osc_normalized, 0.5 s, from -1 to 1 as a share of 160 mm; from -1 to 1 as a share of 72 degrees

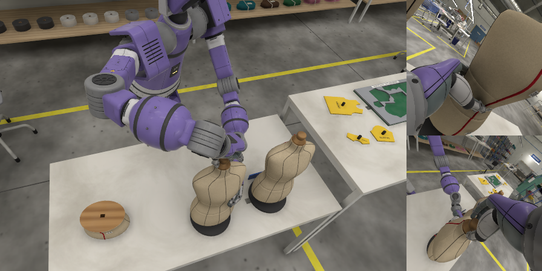R 515 -279 1148, 0 0 -100, 13 99 0, 35, tips 15 21 125, 24 72 125, 6 72 125, -10 40 66. L 520 -254 912, -15 -95 -26, -99 15 0, 87, tips 15 -1 125, 20 -105 124, 3 -102 125, -13 -104 122. Base. Camera 715 -674 1788, -36 51 -78, 76 65 7

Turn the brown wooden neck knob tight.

[0.008, -0.003, 0.000, 0.002, -0.001, -0.002, 0.51, -0.001, 0.046, 0.000, 0.000, -0.025, 0.000, 0.000, -0.040, 0.000, 0.000, 0.000, 0.000, 0.000, 0.000, 0.000, 0.000, 0.000, 0.000, -0.51, 0.000, 0.000, 0.000, 0.000, 0.000, 0.000, 0.000, 0.000, 0.000, 0.000, 0.000, 0.000, 0.000, 0.000, 0.000]
